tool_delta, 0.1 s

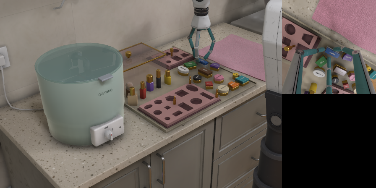R 230 837 1703, 0 100 0, 63 0 -78, 36, tips 0 -25 200, 21 12 200, -21 12 199. Base. Camera 879, -2 51 86, 100 4 0

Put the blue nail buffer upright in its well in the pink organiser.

R500501513500500500501t500500500i500500500m500500500 B500500500
